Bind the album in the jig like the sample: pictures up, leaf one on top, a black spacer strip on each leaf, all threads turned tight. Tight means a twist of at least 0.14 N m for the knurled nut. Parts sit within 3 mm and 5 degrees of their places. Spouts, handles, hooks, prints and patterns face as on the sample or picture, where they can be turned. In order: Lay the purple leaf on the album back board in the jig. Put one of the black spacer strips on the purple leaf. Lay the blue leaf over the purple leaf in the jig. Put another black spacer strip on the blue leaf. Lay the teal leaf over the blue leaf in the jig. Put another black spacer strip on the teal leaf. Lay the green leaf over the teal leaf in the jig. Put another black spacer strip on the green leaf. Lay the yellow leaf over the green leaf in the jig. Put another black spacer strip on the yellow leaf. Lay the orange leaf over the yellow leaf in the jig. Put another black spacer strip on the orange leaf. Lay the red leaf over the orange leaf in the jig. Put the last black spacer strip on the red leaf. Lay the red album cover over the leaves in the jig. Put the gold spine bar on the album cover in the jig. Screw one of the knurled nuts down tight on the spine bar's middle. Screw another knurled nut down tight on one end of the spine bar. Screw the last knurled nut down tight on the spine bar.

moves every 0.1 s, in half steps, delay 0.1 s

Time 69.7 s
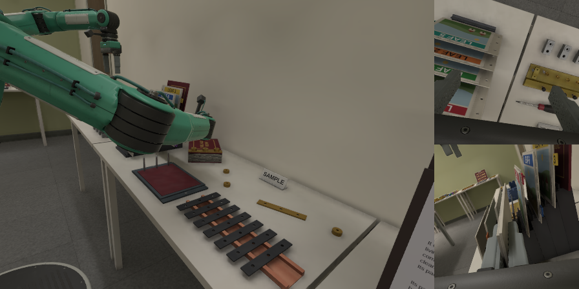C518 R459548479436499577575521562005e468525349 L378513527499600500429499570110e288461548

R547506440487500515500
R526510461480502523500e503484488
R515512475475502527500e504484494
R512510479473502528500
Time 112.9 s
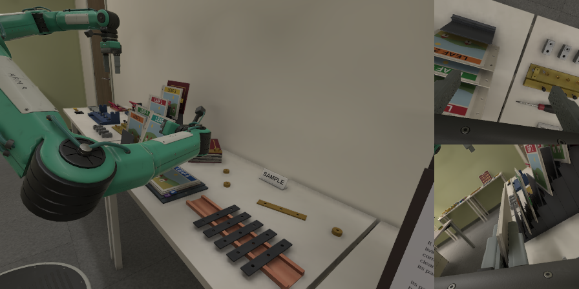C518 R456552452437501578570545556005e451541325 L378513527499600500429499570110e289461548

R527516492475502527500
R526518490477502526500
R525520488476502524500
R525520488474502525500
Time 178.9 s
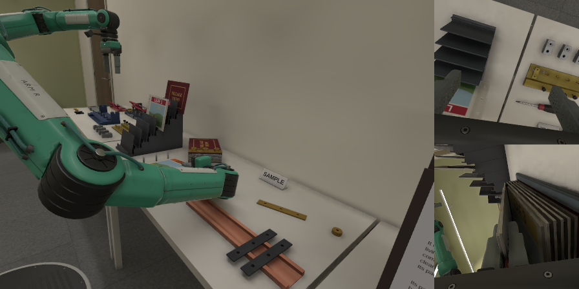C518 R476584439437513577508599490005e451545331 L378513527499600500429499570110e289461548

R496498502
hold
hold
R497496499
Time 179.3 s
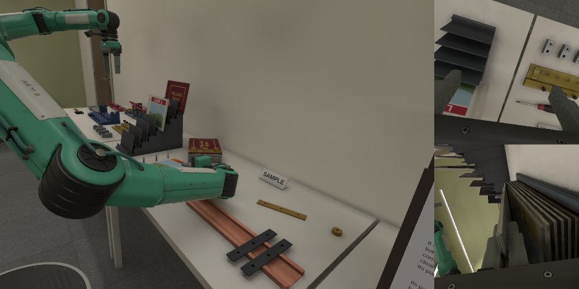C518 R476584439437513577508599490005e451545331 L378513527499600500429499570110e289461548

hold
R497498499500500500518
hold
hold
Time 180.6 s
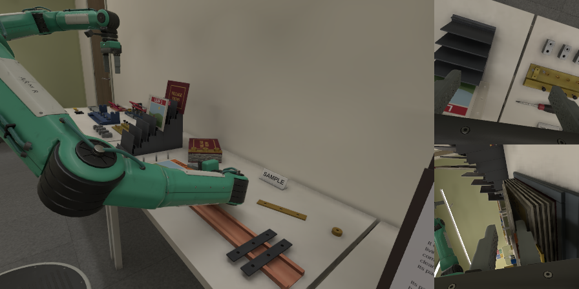C518 R484584430437513577508599490023e452543330 L378513527499600500429499570110e289461548

R540486444493500494500
R540478439482500486503
R541490432471500476503
R541508428463500469500
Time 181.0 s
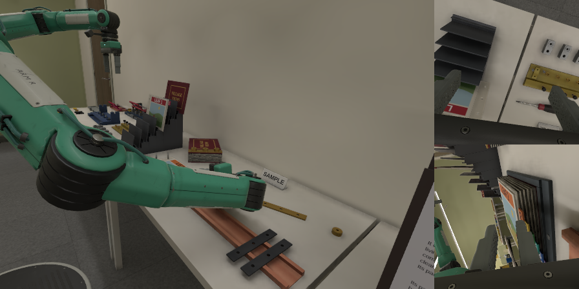C518 R493582417438521576513598484026e455537326 L378513527499600500429499570110e289461548

R543516427460498466500
R544516424457498465500
R546516423456500463500
R547514421457500465503
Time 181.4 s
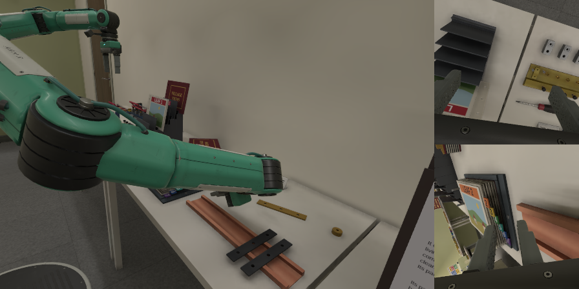C518 R503585401447556564536583457026e457524318 L378513527499600500429499570110e289461548

R547512421457500465500
R548512420456500463500
R548510420457500465500
R548508420457500465503
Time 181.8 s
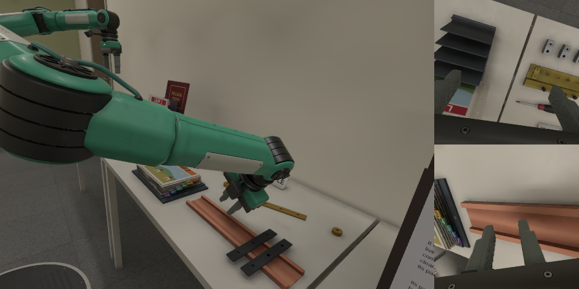C518 R514589384467585541554552434029e458514312 L378513527499600500429499570110e289461548

R548508420457500465500
R546506423460500466500
R534504440469500472500
R522500458478500482500
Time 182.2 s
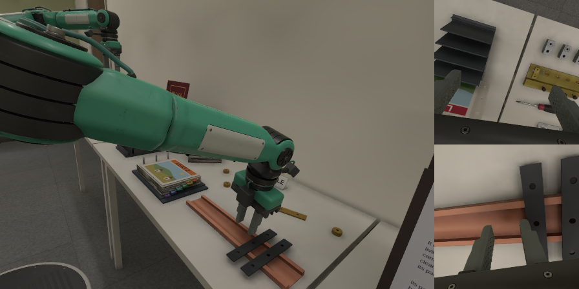C518 R525592367491599512563515424032e457508309 L378513527499600500429499570110e289461548

R510498480489500490500
R502498495
hold
hold
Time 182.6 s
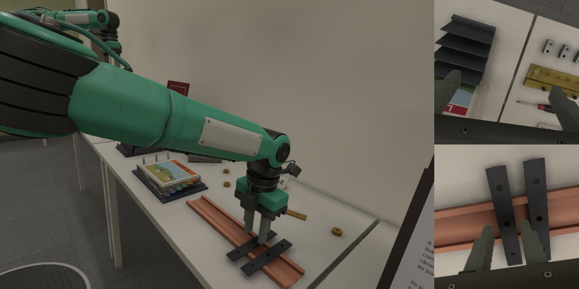C518 R529592361500600502563501423032e457506308 L378513527499600500429499570110e289461548

R497512499
R497524499
R496524502
R496516502498500501500
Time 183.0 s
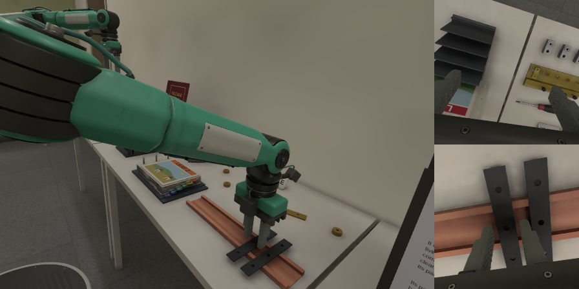C518 R529596361500600502563501423032e457508309 L378513527499600500429499570110e289461548

R497506499
hold
hold
R497498499500500500468
R498498501
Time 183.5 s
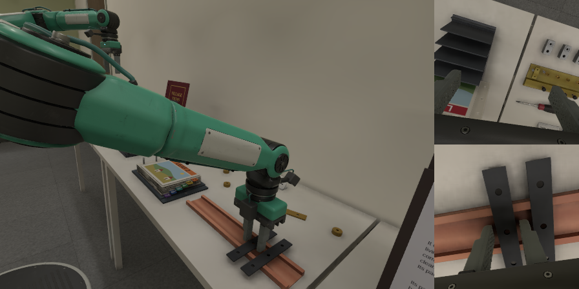C518 R529598361499600501563501423032e458509310 L378513527499600500429499570110e289461548

hold
hold
hold
hold
R493480503
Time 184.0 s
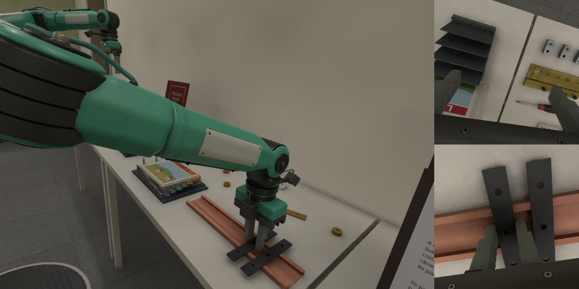C518 R529598361499600501563501423023e458509310 L378513527499600500429499570110e289461548

R487460510
R474440525
R460432546
R445444561
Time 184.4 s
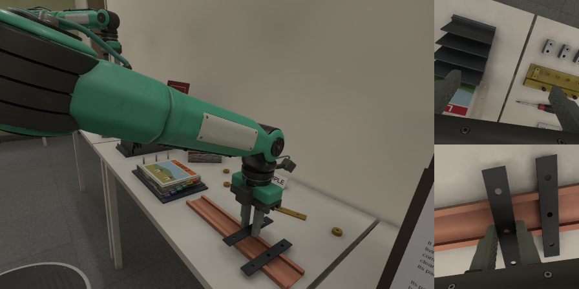C518 R525589365500600501563501423023e457506308 L378513527499600500429499570110e289461548

R436462575
R432480581
R429492584
R428498582
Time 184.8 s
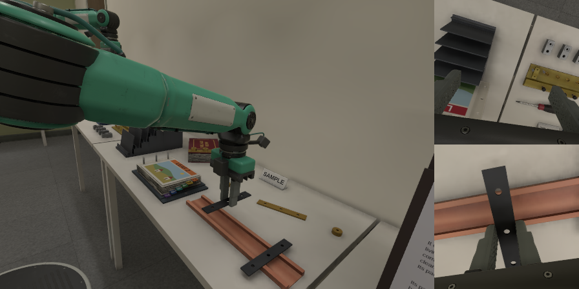C518 R511582382499600501564501423023e457504307 L378513527499600500429499570110e289461548

R428498582
R427498585
R429498584
R428498582
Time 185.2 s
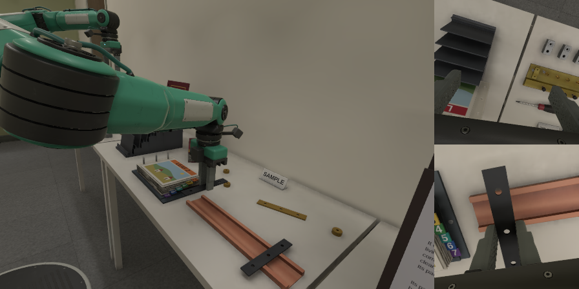C518 R496582400499600501564501423023e460511313 L378513527499600500429499570110e289461548

R428498582
R428498582e516538559
R428498582
R428498582
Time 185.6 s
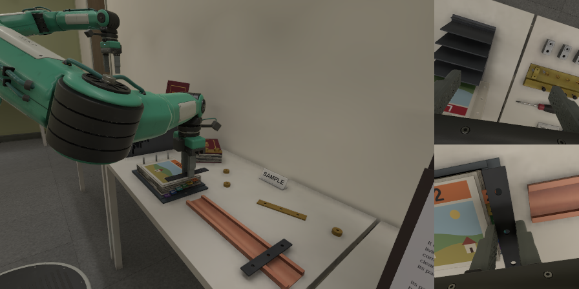C518 R480582418499600500564501423023e463519324 L378513527499600500429499570110e289461548

R428498582
R430496582
R428498582
R430498582
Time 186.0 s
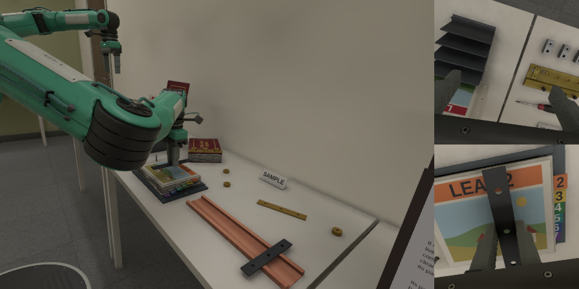C518 R465581436499600500564501423023e465529340 L378513527499600500429499570110e289461548

R432498576
R448498560
R465498539
R482498517
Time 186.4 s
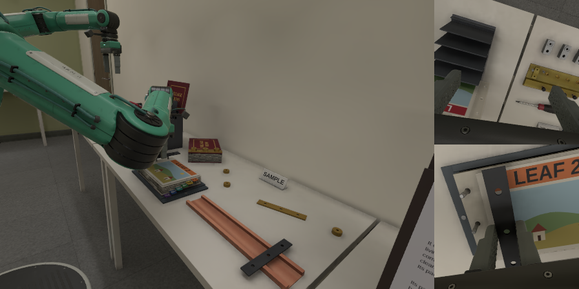C518 R452581451499600500564501423023e464536357 L378513528499600500429499570110e289461548

hold
hold
hold
hold
hold
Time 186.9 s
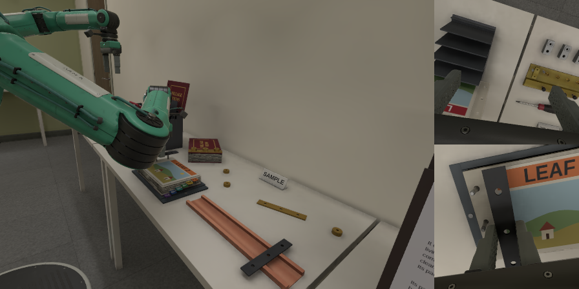C518 R451581452499600500564501423023e464537360 L378513527499600500429499570110e289461548

hold
R499500498
hold
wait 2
R490498511
